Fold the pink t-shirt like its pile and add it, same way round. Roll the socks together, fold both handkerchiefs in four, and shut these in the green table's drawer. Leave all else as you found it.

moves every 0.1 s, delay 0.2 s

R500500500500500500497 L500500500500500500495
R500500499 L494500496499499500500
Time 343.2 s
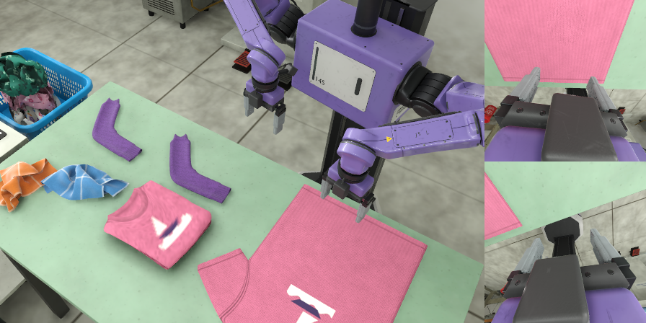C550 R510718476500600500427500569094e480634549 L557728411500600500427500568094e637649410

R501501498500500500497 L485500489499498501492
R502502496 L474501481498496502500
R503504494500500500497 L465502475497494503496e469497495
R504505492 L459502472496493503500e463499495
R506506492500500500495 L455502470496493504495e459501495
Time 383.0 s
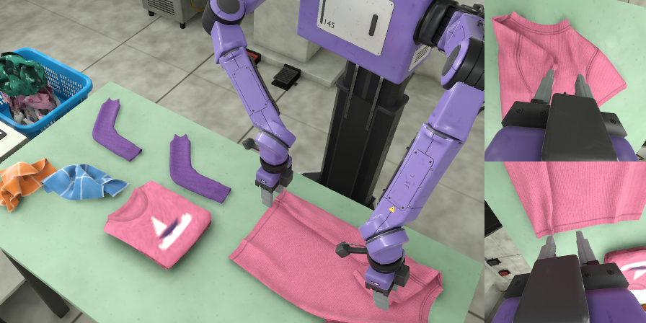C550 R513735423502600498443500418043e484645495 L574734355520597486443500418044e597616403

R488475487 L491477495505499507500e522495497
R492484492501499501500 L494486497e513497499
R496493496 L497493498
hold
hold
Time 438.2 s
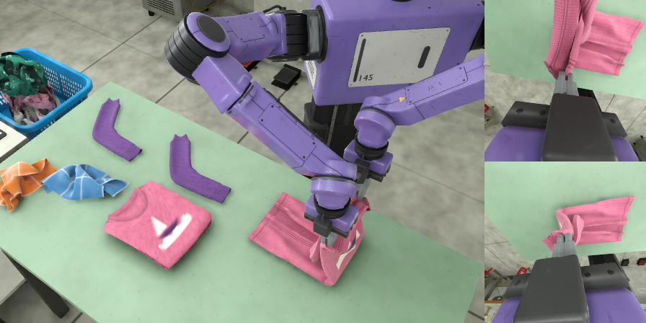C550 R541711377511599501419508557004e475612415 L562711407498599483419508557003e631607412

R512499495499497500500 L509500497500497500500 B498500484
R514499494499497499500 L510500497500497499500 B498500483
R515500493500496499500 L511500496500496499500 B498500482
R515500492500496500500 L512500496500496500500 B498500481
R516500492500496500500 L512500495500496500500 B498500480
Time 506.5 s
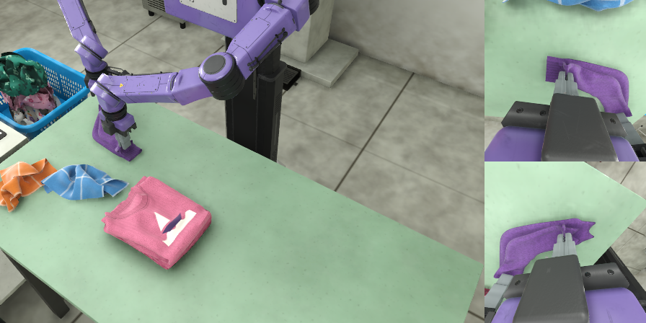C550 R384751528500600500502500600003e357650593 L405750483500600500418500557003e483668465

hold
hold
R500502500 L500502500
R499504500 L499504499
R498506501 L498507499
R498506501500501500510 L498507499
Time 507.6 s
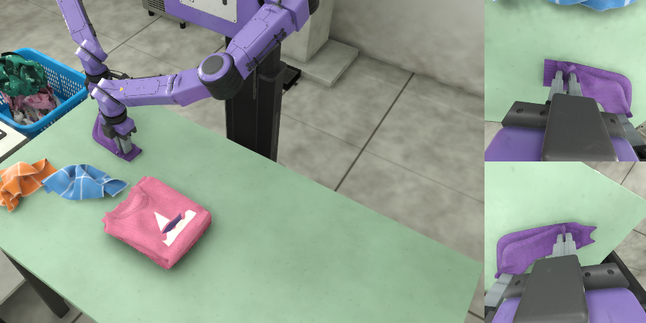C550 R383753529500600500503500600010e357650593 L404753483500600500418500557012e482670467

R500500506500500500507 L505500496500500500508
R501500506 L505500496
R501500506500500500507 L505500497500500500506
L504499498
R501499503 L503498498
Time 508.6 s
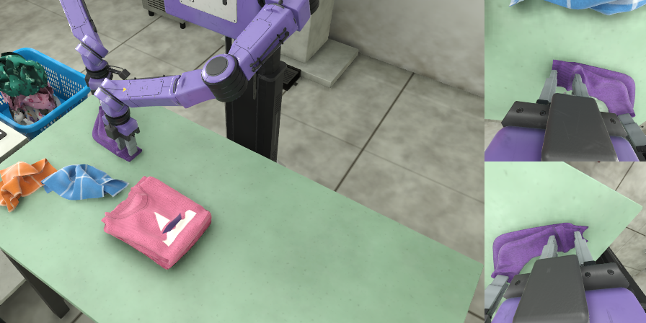C550 R383751532500600500503500600036e358649597 L407750481500600500418500557032e485668463

R500485501500500500505 L504481498
R500487502 L510482496
R500488502500500500503 L516482494
R500488504 L523482490500499500500e521492481
R500488505500500500503 L527482488500498500500
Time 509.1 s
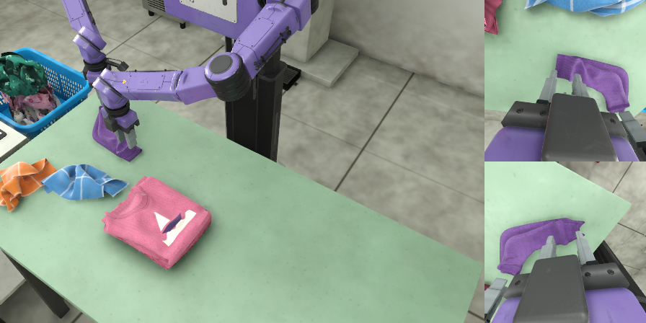C550 R383744533500600500503500600044e359647601 L410742480500600500418500557032e488663458

R500489505 L529483488
R501490505500500500503 L529485488501498499500
R500492505 L527487489
R500493504 L523490490e522494488
R500496503 L515494494
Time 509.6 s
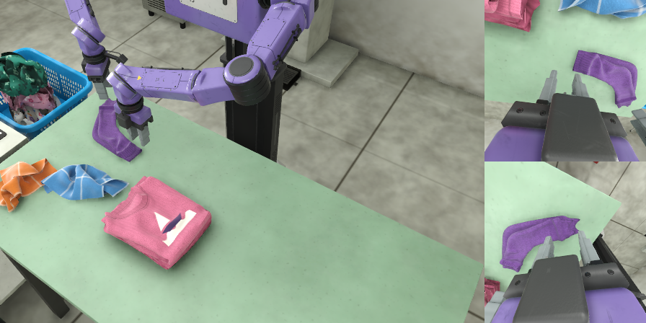C550 R383739535500600500503500600050e360646606 L422734475500600500417500555032e500658449

hold
hold
hold
R501504499499500500500 L507499498
R502507499497500500500 L515498495
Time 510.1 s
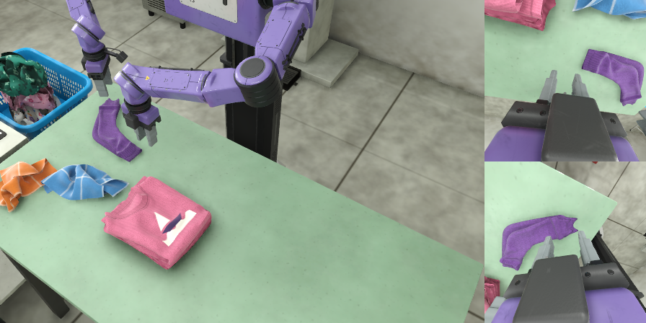C550 R383738536500600500503500600050e361646608 L426733473500600500417500555032e503658447

R503512499496500500500 L523497492
R503514499495500500500 L528496490e526496491
R503516498495500500500 L532495489e533495490
R503516498495500500500 L535495488e537496491
R503516499496500500500 L538496487e539495492
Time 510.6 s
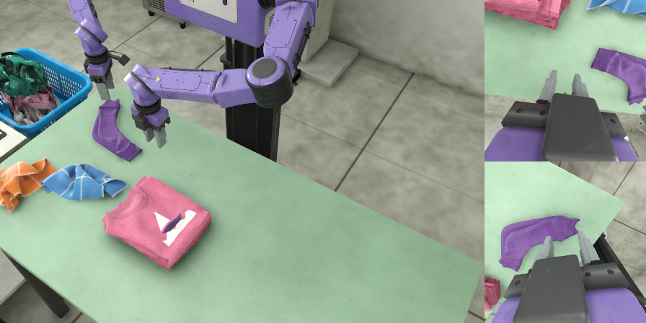C550 R384743535500600494503506600050e361647607 L436731470500600500417500555032e513656443

R502515499496499500500 L540496486e541495494
R501514500 L540495487e541494496
R501513499499500500500 L538495487e540493498
R500513500 L535495488e537494500
R500512500 L532496489e534496502
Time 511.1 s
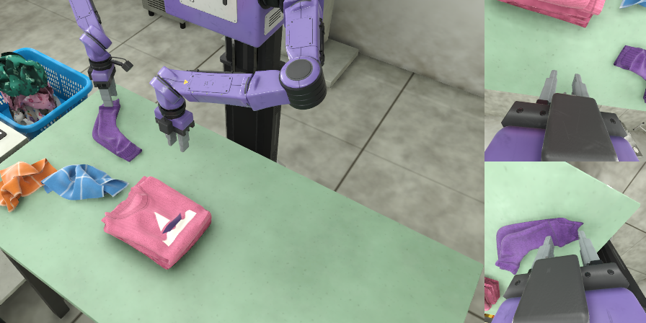C550 R385750535500599489502511599050e360648605 L453729464500600500417500555032e532653441

R500510500 L527497491
R500508499 L522497492
L514499495
hold
hold
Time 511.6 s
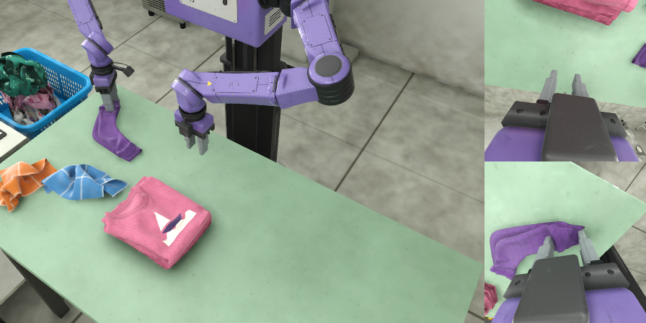C550 R385754535500599490502510599050e359649602 L465728460500600500417500555032e544651442

L499500500
hold
R500503500499500501492
R500503499
R500503497499500500490
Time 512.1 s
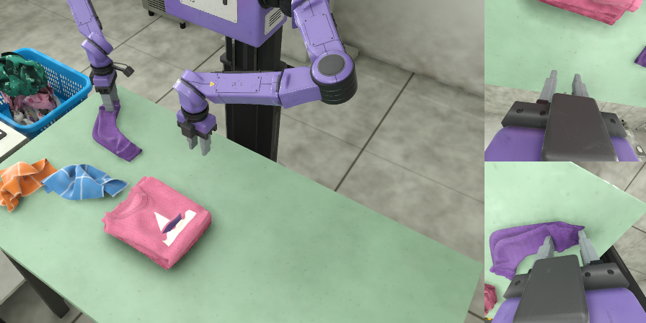C550 R385754535500600490502510600045e359649602 L465728460500600500417500555032e544651442

R499503496
R499502495500500500493
R499502494
R499502494500500500493
R499502494
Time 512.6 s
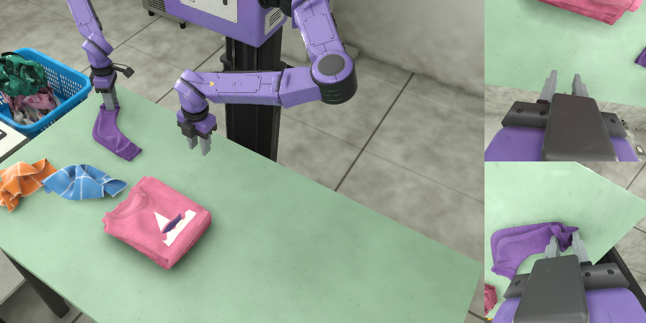C550 R385754533500600491502509600028e359650600 L465728460500600500417500555032e544651442

R499501495500500500493
R500501495
R500501495500500500494
R500501495
R499501496501500500495
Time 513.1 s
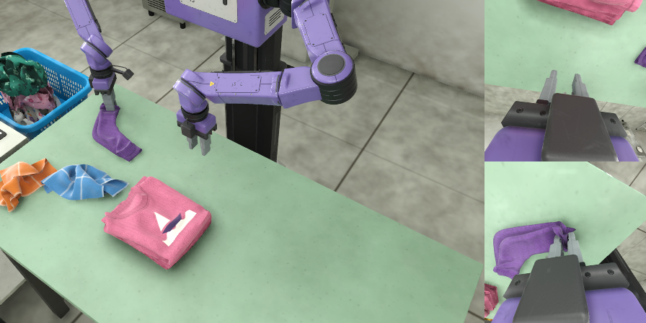C550 R385754531500600491502509600008e358650598 L465728460500600500417500555032e544651442

hold
R499502498
hold
hold
hold
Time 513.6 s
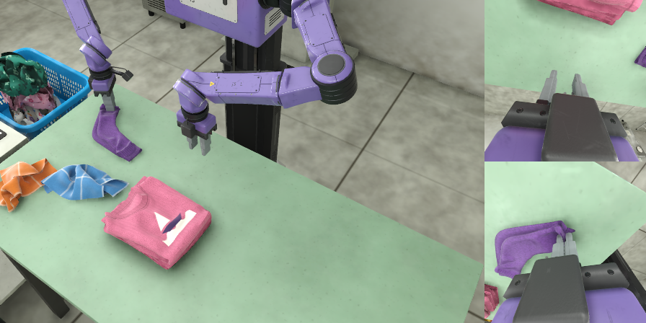C550 R385754530500600491502509600006e358650597 L465728460500600500417500555032e544651442

R500498499501500500500
R500495499502500500500
R500491498504500500500
R500488499505500500500
R500486498507500500500e499500494
R500486498508500500500e498498490
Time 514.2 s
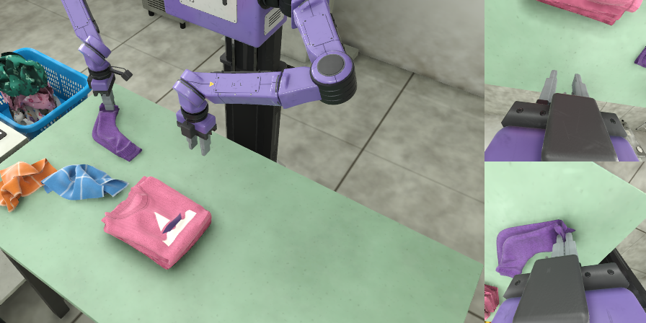C550 R385752529500600495502505600005e357649595 L465728460500600500417500555032e544651442

R500488497510500500500e497498483
R499489495512500500500e496497477
R500490493515500500500e496497467
R500491490518500500500
R500491488519500500500
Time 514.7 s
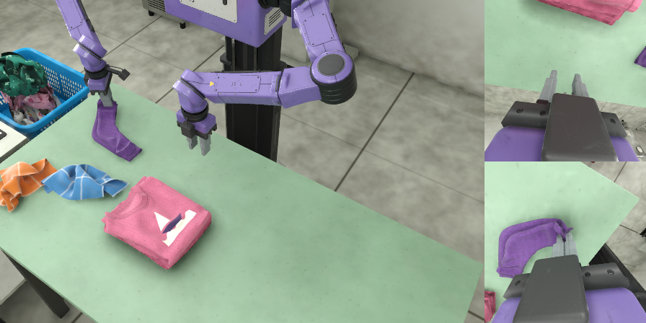C550 R385746528500599511503489599005e356648588 L465728460500600500417500555032e544651442

R500491488520500500500
R500492489518500500500
R500494490516500500500
R500497494510500500500
hold
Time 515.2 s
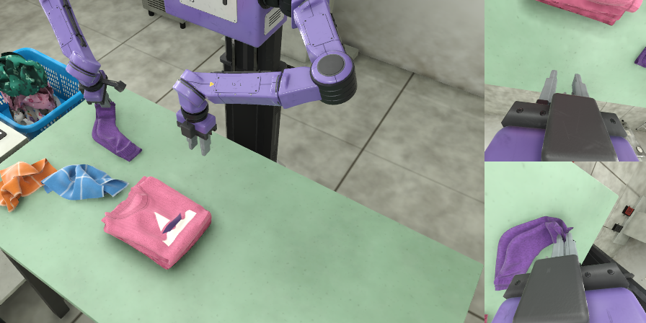C550 R384743523501592538503462592005e357646567 L465728459500600500417500555032e544651442

hold
hold
hold
hold
R500500497506500500500
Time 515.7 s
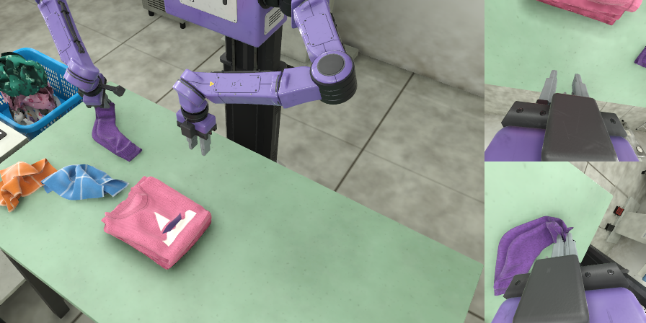C550 R384742522501591542502458591005e357646564 L465728460500600500417500555032e544651442

R500501494511500499500
R500502491516500499500e513509463
R500503490518500500500
R500504489519499500500
R500504490518499500500
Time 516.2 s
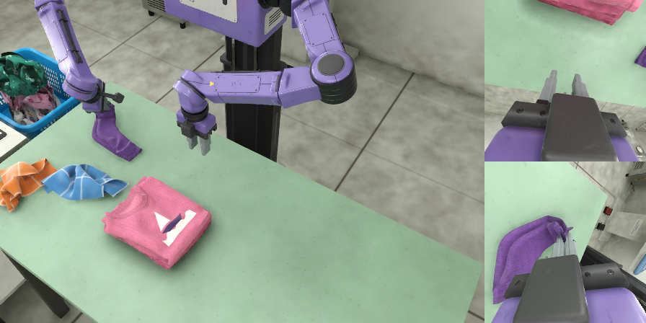C550 R384743520502583556502444582005e361649553 L465728460500600500417500555032e544651442

R500504491516499500500
R500505493513500500500
R500507495511500500500
R500508496509500500500
R500509497509500500500
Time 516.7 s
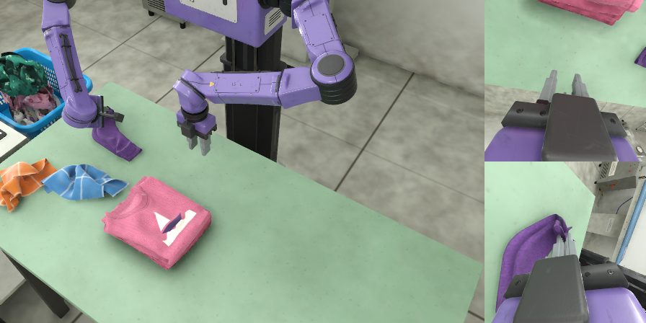C550 R384745516502567574501426567005e371654537 L465728460500600500417500555032e544651442

R500508497508500500500
R500508497506500500500
R500507498504500500500
hold
hold
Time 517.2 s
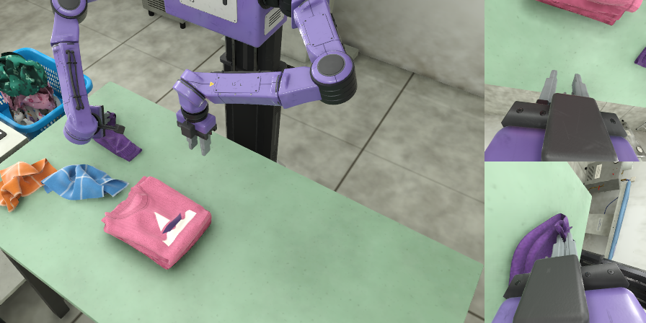C550 R384749514502558581501419558005e378660531 L465728460500600500417500555032e544651442

hold
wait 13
R500500500
R500500499
hold
R500500498
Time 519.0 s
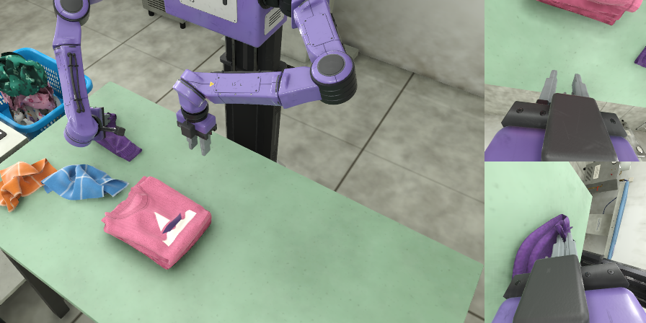C550 R384749514502558582501418558005e379661531 L465728460500600500417500555032e544651442

R500500498
R500500498500500500510
R500500498500500500505
R500499498
R500499498500500500506
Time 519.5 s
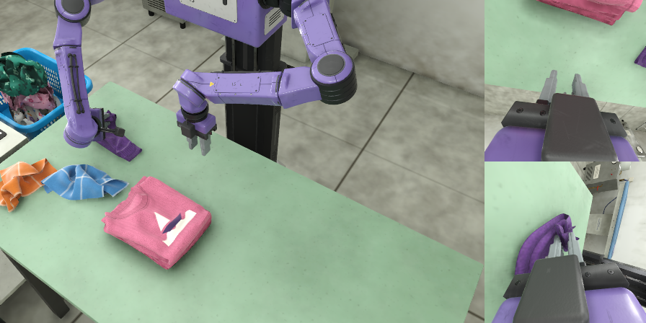C550 R384750513502558582501418558010e380661530 L465728460500600500417500555032e544651442

R500499497500500500509
R500499496e502504499
R500499495
R500499492
R500498489
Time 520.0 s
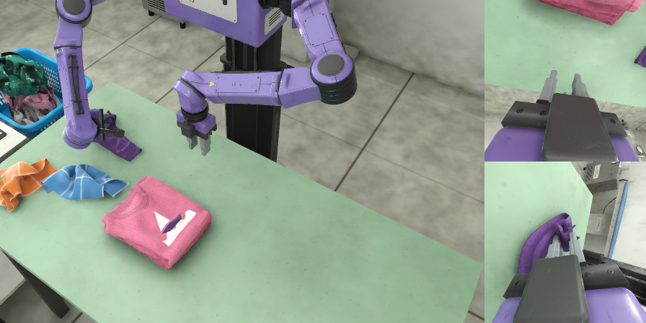C550 R384749512502558582501418558019e380662530 L465728460500600500417500555032e544651442

R500497487
R501496487500499500503
R500495490
R500495493499500500500
R499492497495500501500
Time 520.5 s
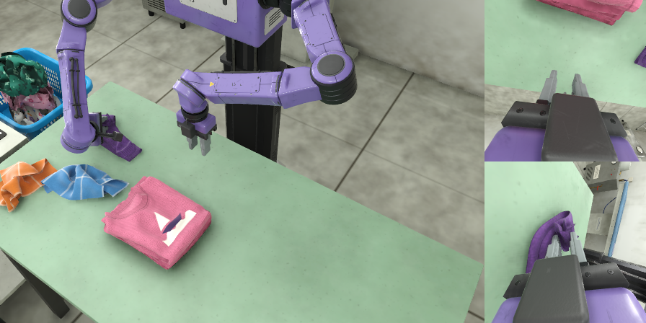C550 R384748506502558582501418558022e385663527 L465728460500600500417500555032e544651442

R499489500489500501505
R499485501484500500500e463470526
R500484502480500500503
R500484502480501500500
R501486501482500500500
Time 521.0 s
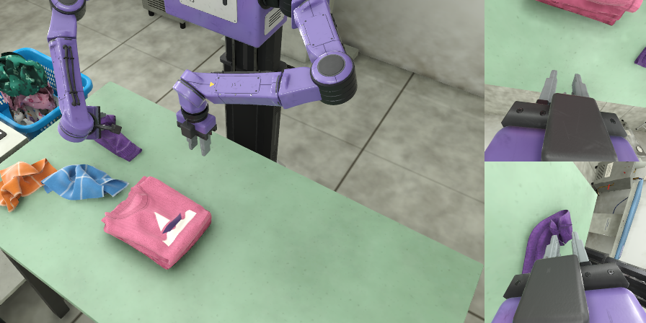C550 R384743506501571571501429571030e374654534 L465728460500600500417500555032e544651442

R501491501488500500500
R501496500
hold
hold
hold
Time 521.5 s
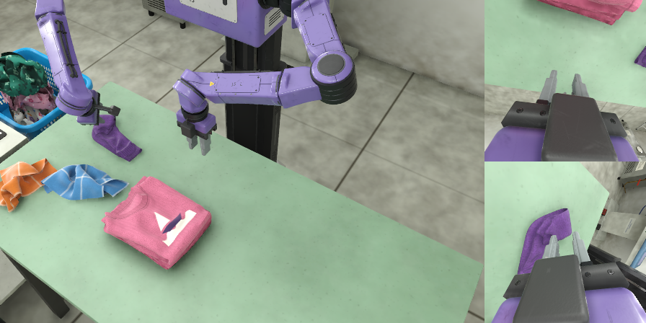C550 R384739506501582557502443582030e366647542 L465728460500600500417500555032e544651442

hold
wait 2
R499500503495501500503
R499500506490501500504
R498501510484501500500e480496538
R498502511481501500500
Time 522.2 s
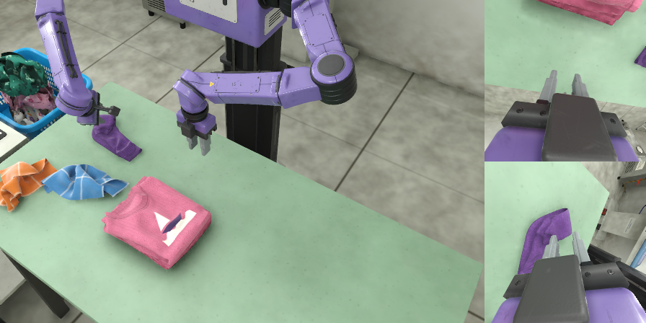C550 R384739507501584555502445584034e364646546 L465728459500600500417500555032e544651442

R498503512479501501500
R498503512478501501504
R499504512478501501500
R498504512478501500500
R499505511479501500500
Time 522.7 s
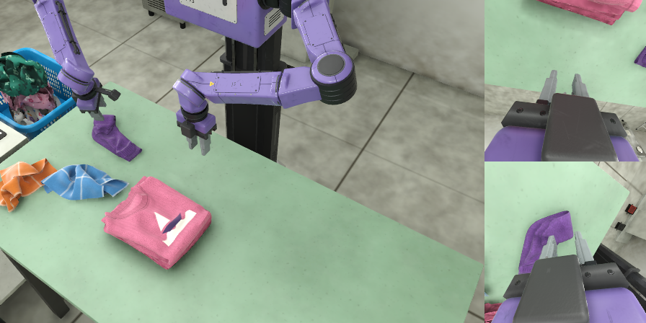C550 R383740512500596527504473596038e357645567 L465728460500600500417500555032e544651442

R499505511480501500504
R500505508483501501500
R500505506486501501500
R500507504489500501500
R500509503491500500500
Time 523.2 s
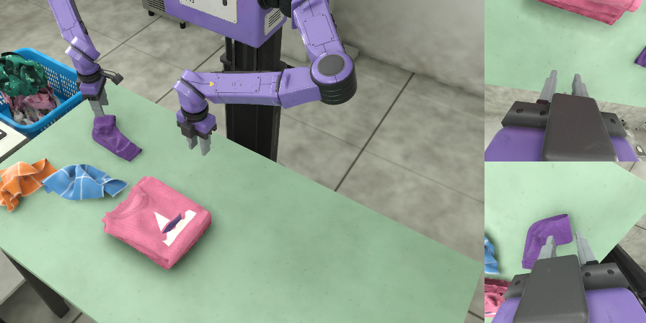C550 R383742516500600496506504600042e356646587 L465728460500600500417500555032e544651442

R499511503493500500500
R499512502494500500500
R500513502494500500500
R501512501495500500500
R501512502496500500500
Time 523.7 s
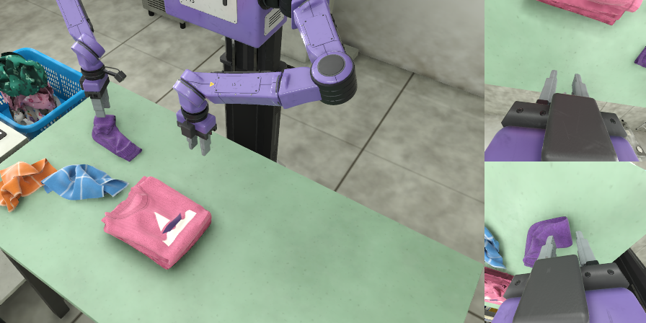C550 R383747517499599484506516599042e357648593 L465728460500600500417500555032e544651442

R500510501
R499509501e501505499
R500507500e501506499
R500506500
R500505500
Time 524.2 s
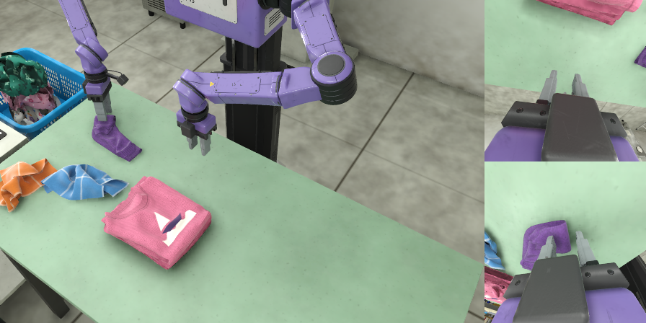C550 R383752518499598479506521598042e357650593 L465728460500600500417500555032e544651442

hold
hold
hold
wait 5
R500500499500500500496
R500501498500500500491
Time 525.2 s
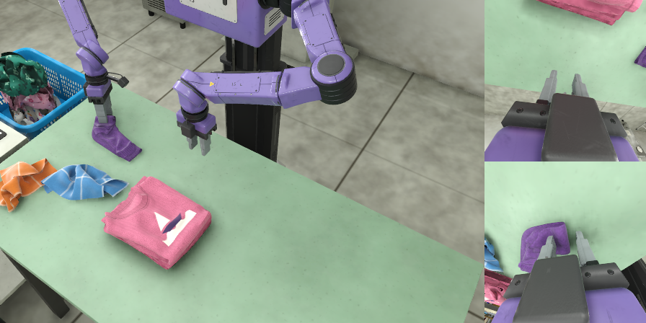C550 R383753518499598479506521598042e357651593 L465728460500600500417500555032e544651442

R500501496
R500501496500500500495
R500501496
R500501496500500500495
R500501496
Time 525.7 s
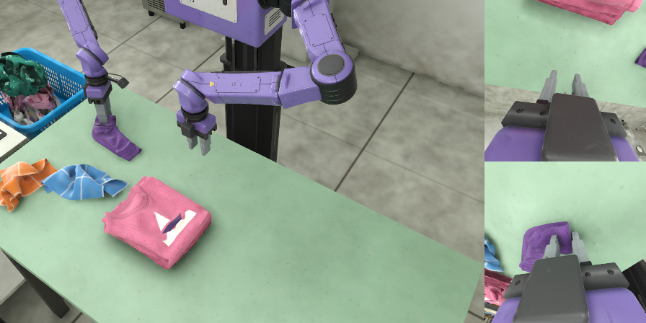C550 R383754517499598479506521598028e357651591 L465728460500600500417500555032e544651442

R499501496500500500494
R499502495
R499502496500500500495
R500502496
R500503497
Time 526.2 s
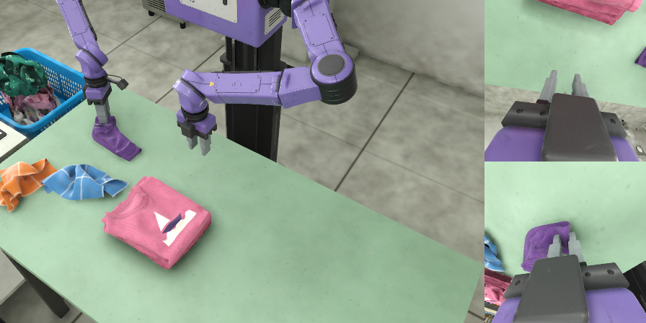C550 R383754515499598479505521598013e357652589 L465728460500600500417500555032e544651442

hold
hold
hold
R500503500500500500496
hold
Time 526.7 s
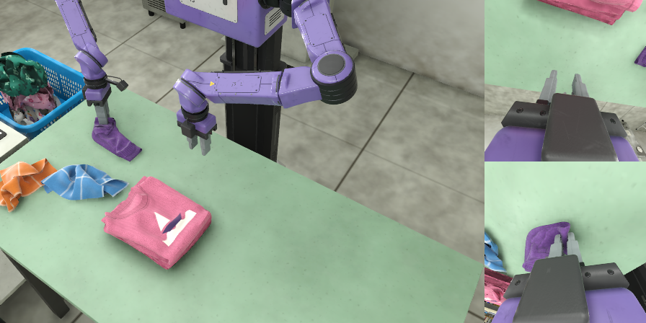C550 R383754514499598479506521598013e357652589 L465728460500600500417500555032e544651442

R500503500
hold
R500503500501500500497
hold
hold
hold
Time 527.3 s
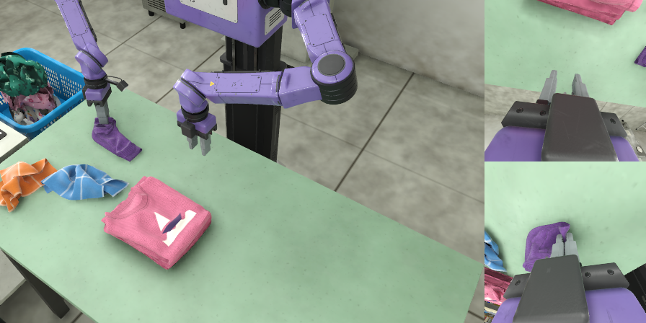C550 R383754514499598479505521598007e357652588 L465728460500600500417500555032e544651442

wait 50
R500501500501500500500
R500499499503499499500
R500496498504499499500
R500494498506498500500
R500492497507498500500
R501491497508497500500
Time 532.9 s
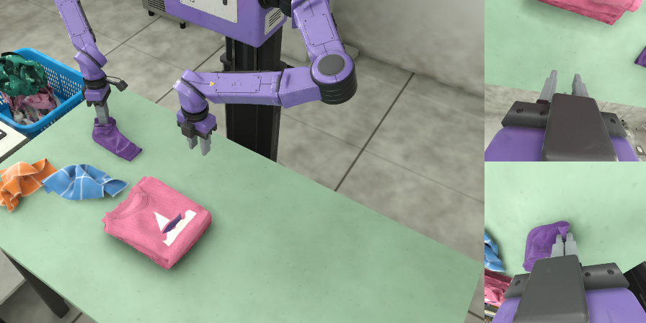C550 R383753513500598482504518598007e356651587 L465728460500600500417500555032e544651442

R501491496508497500500
R501491496509496500500
R502492496510495500500
R502493495511494501500
R502494494513493502500
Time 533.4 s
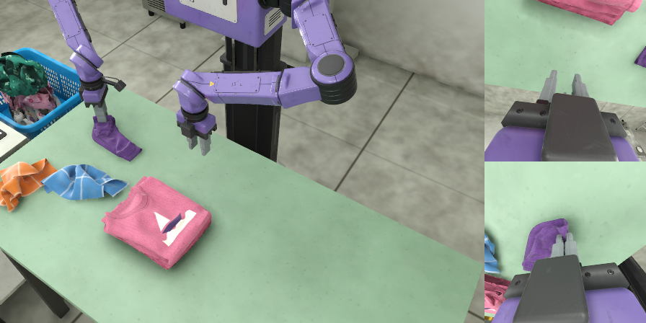C550 R383749512500600495500505600007e356649579 L465728460500600500417500555032e544651442

R502494493515491503500
R502494492517489503500
R503494492518488503500
R502494492517487503500e511500460
R502495492516488503500e513502462
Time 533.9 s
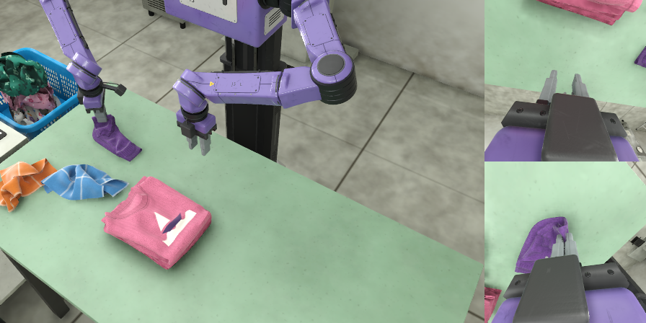C550 R384746509496599516486483598007e358647563 L465728460500600500417500555032e544651442

R502496493515489503500e513503467
R502496494512491502500e513502470
R502498496508494502500
hold
hold
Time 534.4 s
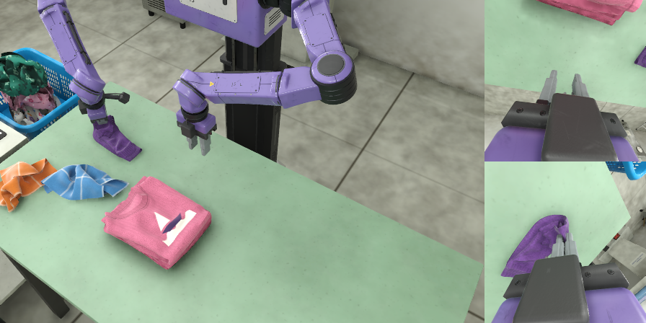C550 R385744506488592537472461588007e363647549 L465728460500600500417500555032e544651442

hold
hold
hold
hold
hold
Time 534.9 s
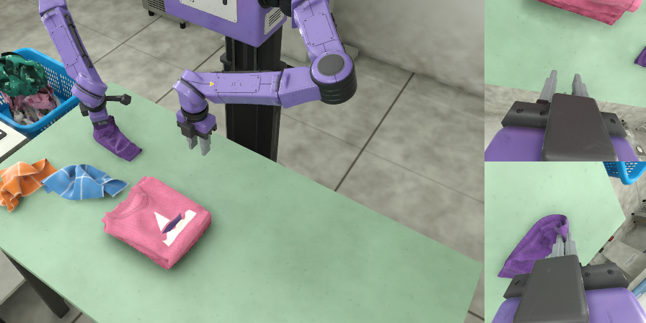C550 R385744505487591538471459587006e363647548 L465728460500600500417500555032e544651442

R500497499503499500500
R500494498506498502500
R501492497509496503500
R502491497511495504500
R502491496512494504500
R502491495511494505500
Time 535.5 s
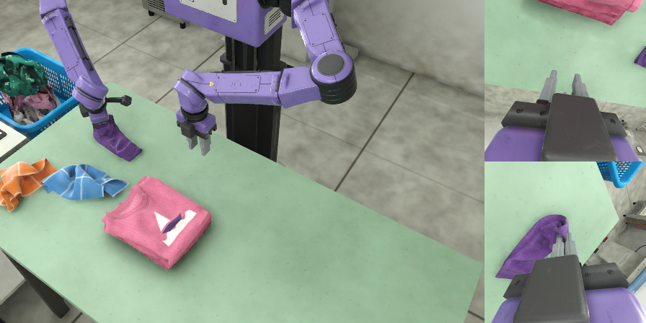C550 R385742505482587546469451581006e366646542 L465728460500600500417500555032e544651442

R502493495511494505500
R502493495511494506500
R502494495512494506500e520505478
R502494495511494506500
R502496496510495505500
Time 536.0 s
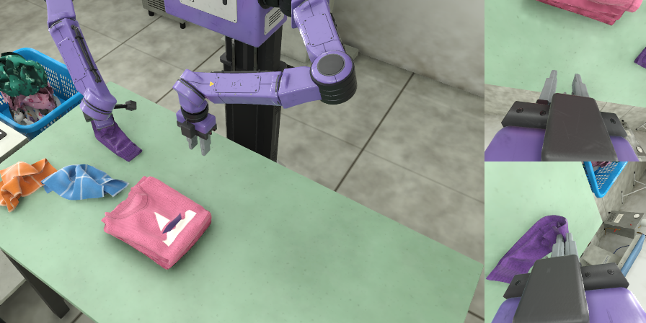C550 R386738502471576559467435568006e375646531 L465728460500600500417500555032e544651442

R501497497508495505500
R501498498505497503500
hold
hold
hold
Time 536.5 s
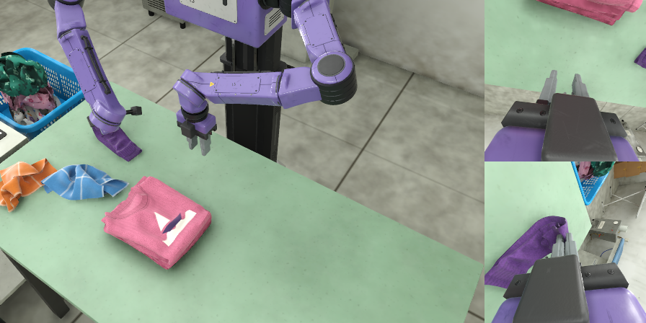C550 R387737501463567564467426558006e381647526 L465728459500600500417500555032e544651442

hold
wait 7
R494500504
R488500508
R482500512501499500500
R480499513e486497514
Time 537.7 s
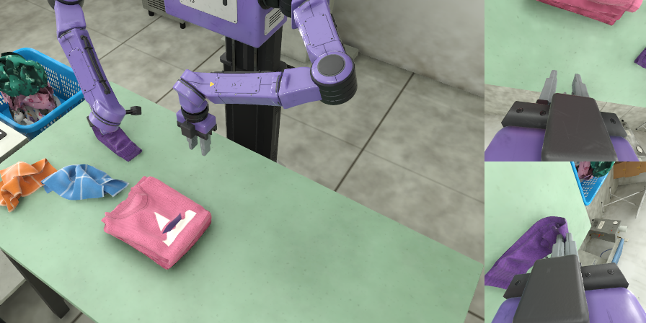C550 R385737502463567564467426558006e379647527 L465728459500600500417500555032e544651442

R479499514501498500500e486498514
R478499515e486498514
R479499514501498501500e487499514
R479499513501497501500e488497514
R481499512501497501500e490497512
